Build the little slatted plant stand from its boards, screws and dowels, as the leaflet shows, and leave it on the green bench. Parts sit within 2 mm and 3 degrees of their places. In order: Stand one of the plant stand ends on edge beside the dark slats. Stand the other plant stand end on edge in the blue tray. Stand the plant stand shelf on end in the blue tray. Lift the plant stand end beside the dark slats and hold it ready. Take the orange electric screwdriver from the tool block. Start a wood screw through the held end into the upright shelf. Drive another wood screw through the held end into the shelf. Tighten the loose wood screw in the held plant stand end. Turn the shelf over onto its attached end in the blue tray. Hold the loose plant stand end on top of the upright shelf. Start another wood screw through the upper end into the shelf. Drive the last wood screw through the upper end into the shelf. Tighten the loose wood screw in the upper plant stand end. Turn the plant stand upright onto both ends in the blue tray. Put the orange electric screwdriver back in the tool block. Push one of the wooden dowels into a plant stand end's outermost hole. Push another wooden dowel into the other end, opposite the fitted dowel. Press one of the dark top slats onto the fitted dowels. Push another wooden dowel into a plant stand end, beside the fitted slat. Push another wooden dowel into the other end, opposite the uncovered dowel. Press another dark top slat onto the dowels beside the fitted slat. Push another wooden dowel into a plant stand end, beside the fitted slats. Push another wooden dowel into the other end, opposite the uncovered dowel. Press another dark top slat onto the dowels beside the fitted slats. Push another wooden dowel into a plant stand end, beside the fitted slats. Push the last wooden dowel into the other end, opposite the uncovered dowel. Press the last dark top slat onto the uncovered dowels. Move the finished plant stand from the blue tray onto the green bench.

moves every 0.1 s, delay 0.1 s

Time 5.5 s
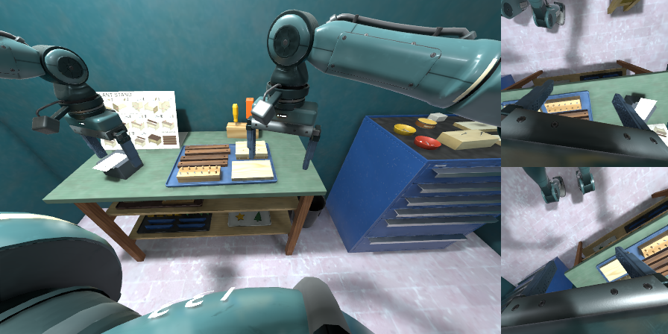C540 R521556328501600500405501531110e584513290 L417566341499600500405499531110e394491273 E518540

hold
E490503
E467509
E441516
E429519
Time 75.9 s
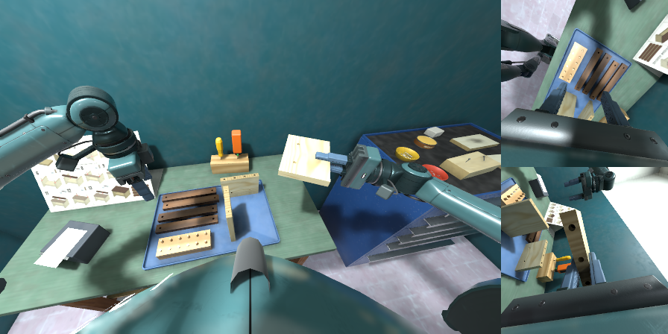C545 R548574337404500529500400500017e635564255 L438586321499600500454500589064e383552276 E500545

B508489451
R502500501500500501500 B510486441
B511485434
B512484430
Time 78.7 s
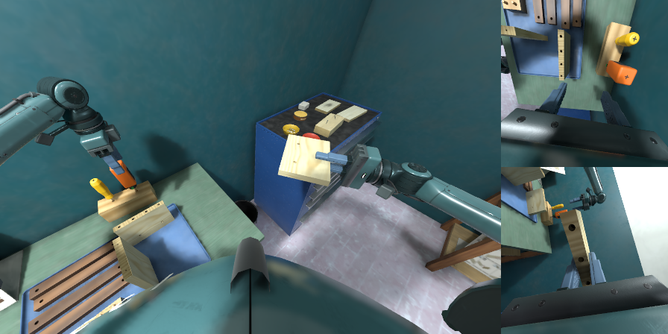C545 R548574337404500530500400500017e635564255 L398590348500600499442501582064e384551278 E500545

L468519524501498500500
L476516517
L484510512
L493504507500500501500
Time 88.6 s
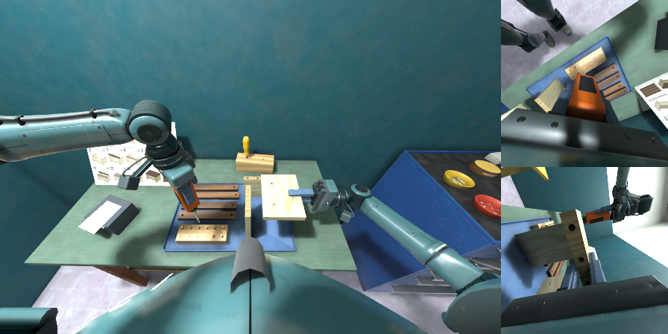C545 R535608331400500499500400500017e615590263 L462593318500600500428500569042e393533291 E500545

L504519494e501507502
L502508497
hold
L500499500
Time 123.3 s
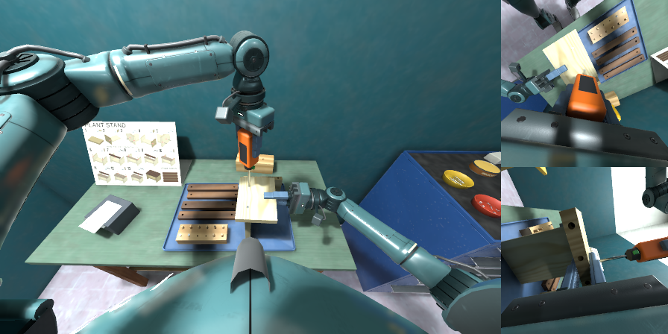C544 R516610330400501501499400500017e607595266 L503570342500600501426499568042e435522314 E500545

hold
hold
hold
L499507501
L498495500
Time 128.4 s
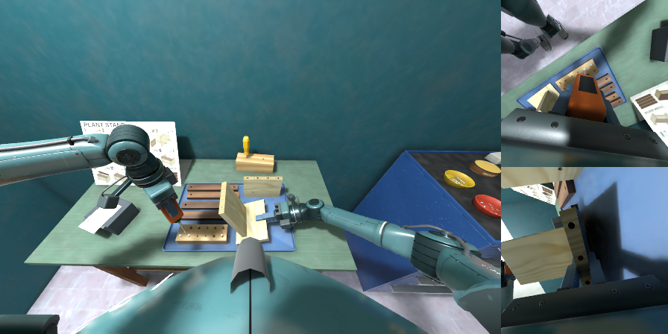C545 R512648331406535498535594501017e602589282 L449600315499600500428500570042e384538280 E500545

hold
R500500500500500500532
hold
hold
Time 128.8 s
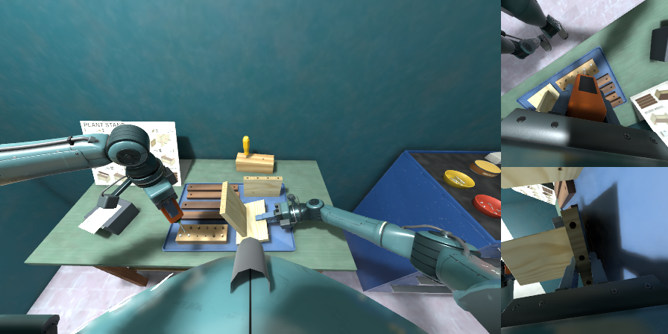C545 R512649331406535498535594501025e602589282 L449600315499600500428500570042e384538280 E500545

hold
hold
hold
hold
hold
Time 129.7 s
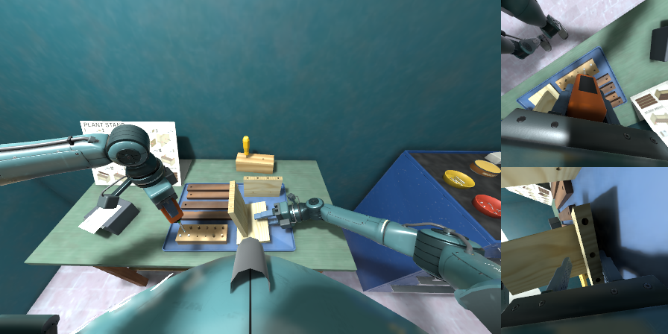C545 R512649331409542498542591501049e604586284 L449600315499600500428500570042e384538280 E500545

R510502500500500485500e505456532
R516502500500500487500e502456529
R521501501500500492500e505473513
R522499500
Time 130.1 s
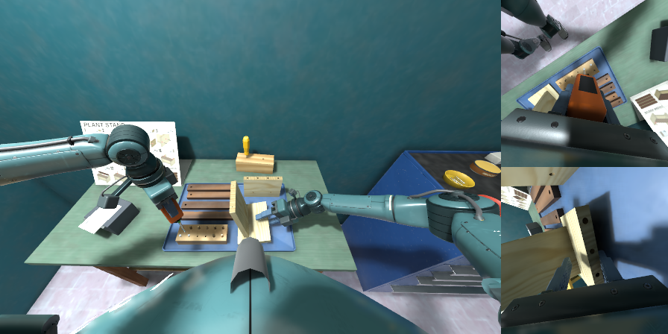C545 R517650331421562498562579501049e606570295 L449601315499600500428500570042e384538280 E500545

R521498500502498500500
R517495500506495500500
R511489500514488500500
R506482500523480500500
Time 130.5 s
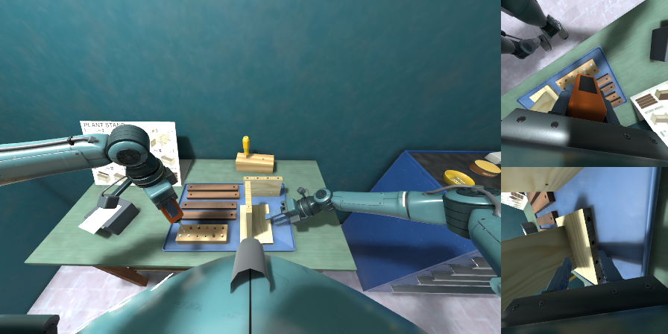C545 R526648331423564499563577510049e612566292 L449601315499600500428500570042e384538280 E500545

R505476500531474500500
R505473501535470500500
R505474502535468498500e508487498
R504477503534467495500
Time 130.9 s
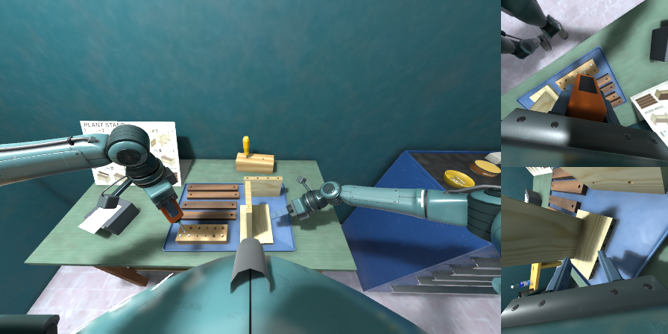C545 R528639332423564498550562560049e617563290 L449601315499600500428500570042e384538280 E500545

R503479504533466493500
R503481505532465491500
R502482507532465491500
R501484509531465491500e496483510
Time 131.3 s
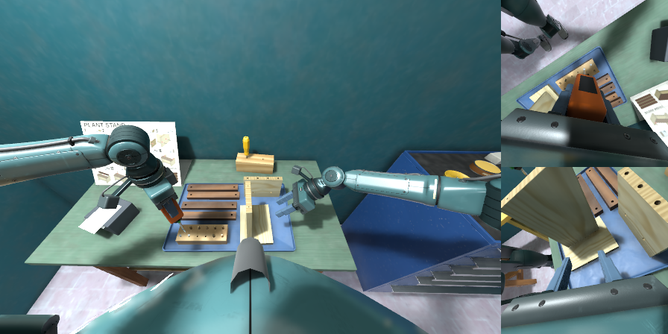C545 R530630333432573495511517598049e618556292 L449601315499600500428500570042e384538280 E500545

R501486511529464490500
R501489513526462490500
R499492514524460489500
R499495516522459488500
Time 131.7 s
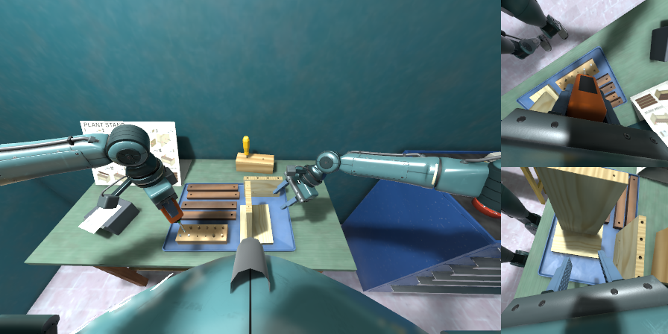C545 R531623339448585495449474582049e613549298 L449600315499600500428500570042e384538280 E500545

R498496519522459488500e478489519
R497497520521458488500
R495498520518457489500
R494499520515456490500
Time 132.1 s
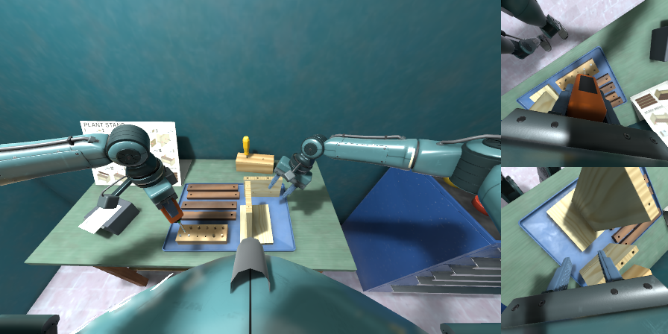C545 R529622347467594497408469524049e602546306 L449601315499600500428500570042e384538280 E500545

R493501520512455490500e468496517
R491502520511454489500e464496517
R491502520511453489500e467497513
R491502519510453490500e468498511
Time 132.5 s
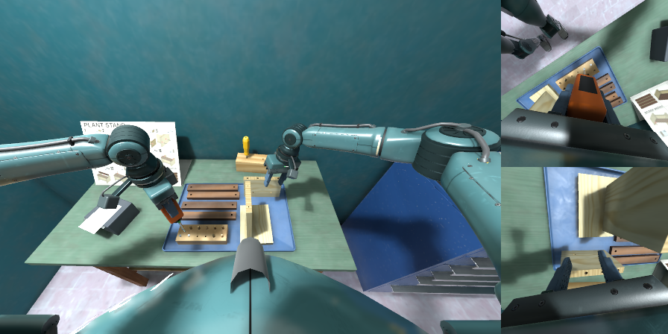C545 R526622355482598496409482462049e591545311 L449601315499600500428500570042e384538280 E500545

R490504519507453492500e469501508
R490505518505453494500e468504508
R490506515503456495500
R492505512502462496500
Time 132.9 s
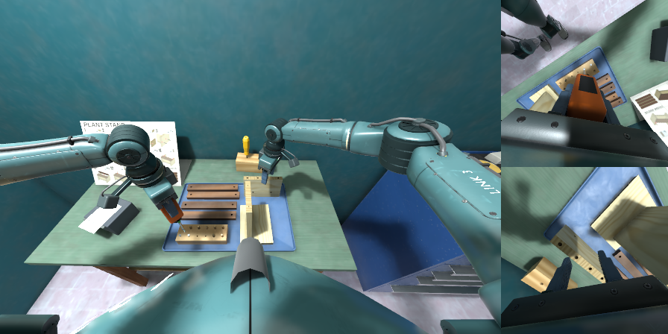C545 R522623364495600499456497410049e577545315 L449600315499600500428500570042e384538280 E500545

R494504508502472497500
R496503505502482498500
R498501503501491499500
hold
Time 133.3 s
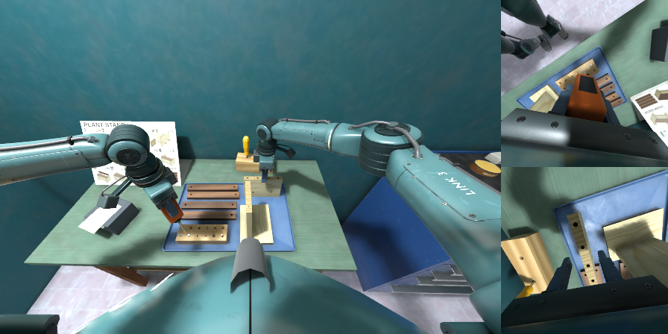C545 R519625368500600501500501400049e569548316 L449600315499600500428500570042e384538280 E500545

R501500500
hold
R500502500
R499509498
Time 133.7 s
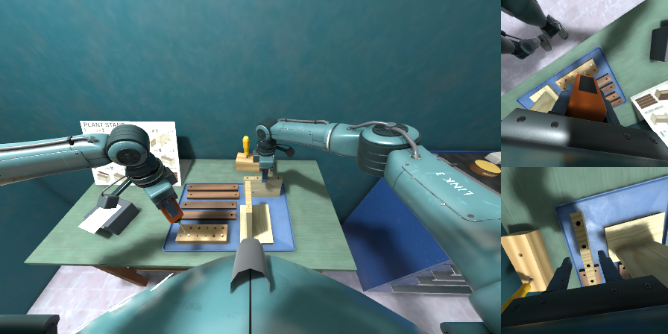C545 R519625368500600501501501400049e569548316 L449600315499600500428500570042e384538280 E500545

R499516497
R500520499500501500500
R500521500
R499518500
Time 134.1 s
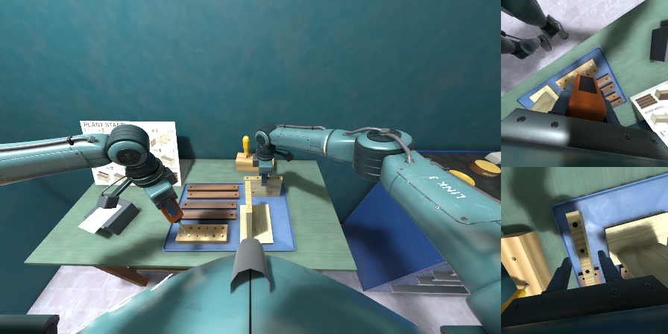C545 R519632367500600501500501400049e567553315 L449600315499600500428500570042e384538280 E500545

R500513499e495504499
R500506500
R500501500
hold
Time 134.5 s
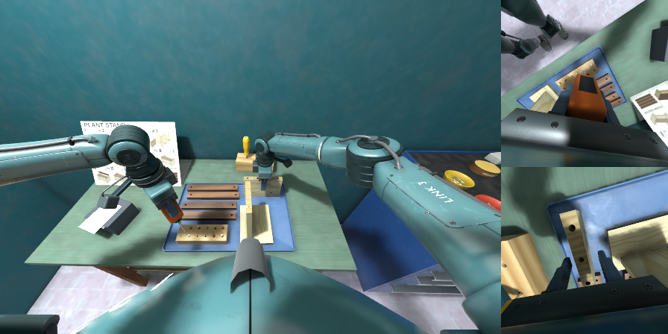C545 R519638367500600501500501400049e565555315 L449601315499600500428500570042e384538280 E500545

hold
R500500500500500500460
R500500500500500500460
R500500500500500500460
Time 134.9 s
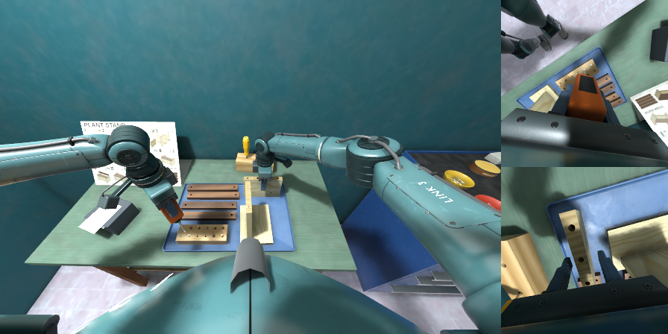C545 R519638367500600501500501400040e565555315 L449601315499600500428500570042e384538280 E500545

R500500500500500500465
hold
hold
hold
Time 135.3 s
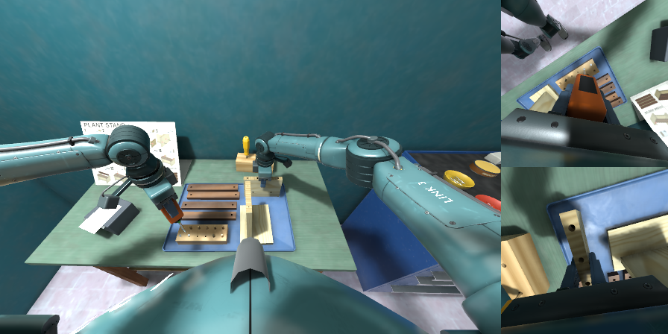C545 R519638367500600501500501400018e565555315 L449601315499600500428500570042e384538280 E500545

hold
hold
hold
R500488500
R501475499499501501500
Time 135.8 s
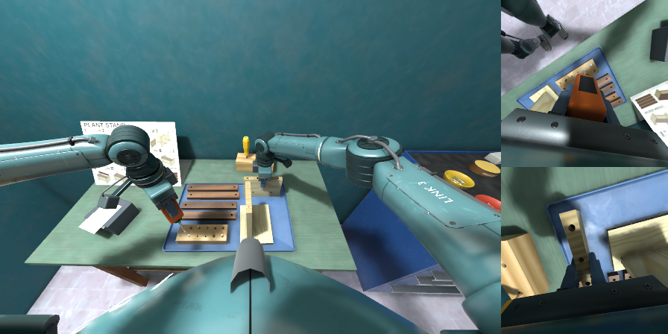C545 R519638367500600501500501400017e565555315 L449601315499600500428500570042e384538280 E500545

R507465493495504505500
R516463485490509509500
R526464477484516516500
R532466470478521521500e560498484
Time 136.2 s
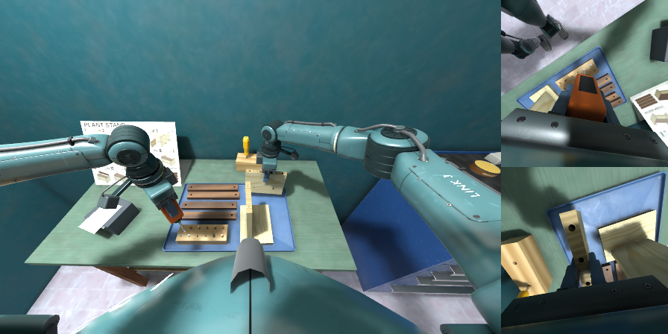C545 R522624364493600494493493400017e576548315 L449601315500600500428500570042e384538280 E500545

R531470468476523524500e558504479
R524475469475523524500e550510475
R516481473475523524500e539515476
R509486477475523524500
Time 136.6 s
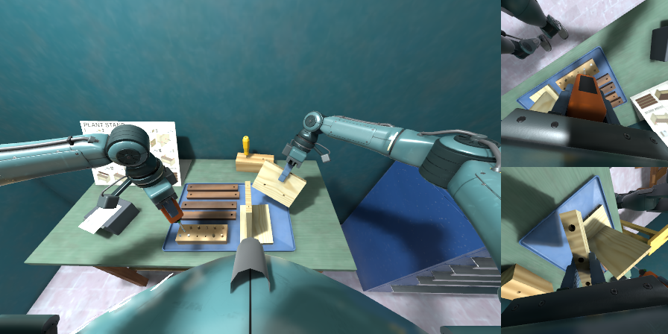C545 R535610349451581468469449419017e604551304 L449600315499600500428500570042e384538280 E500545

R506489479475523524500
R504490481476523524500
R503491482476523524500e523528467
R502492483476522523500e519534461
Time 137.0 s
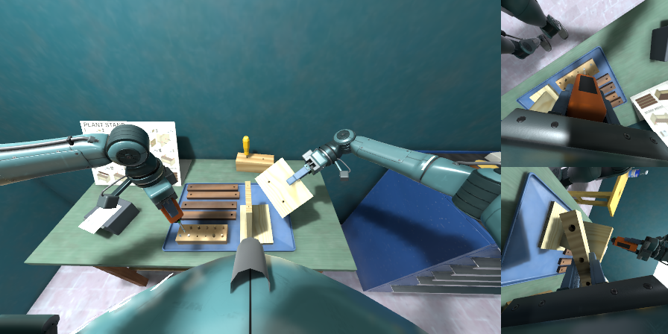C545 R537606341419549467470418451017e614559295 L449600315499600500428500570042e384538280 E500545

R499492484478521522500e514538458
R495493485480519520500e510533459
R494495488485514515500e505525468
R494497492490509510500e501518478
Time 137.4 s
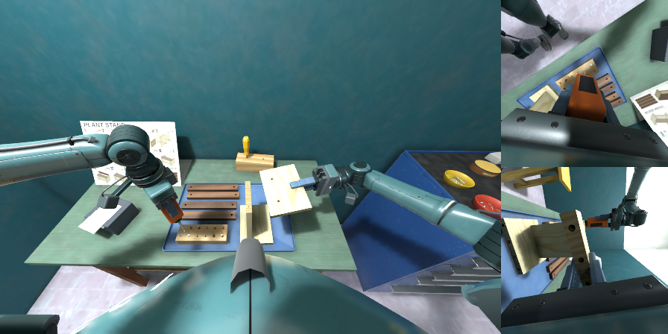C545 R537603334402511487490401490017e621574277 L449601315499600500428500570042e384538280 E500545

R497499496495505505500
hold
R500499500500500501500
hold
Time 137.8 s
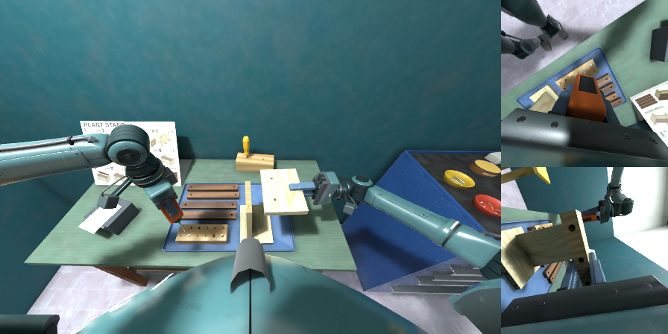C545 R535602332400501495499400500017e621578271 L449600315499600500428500570042e384538280 E500545

L500500500
L501507501
L502515501
L502516501500499500500
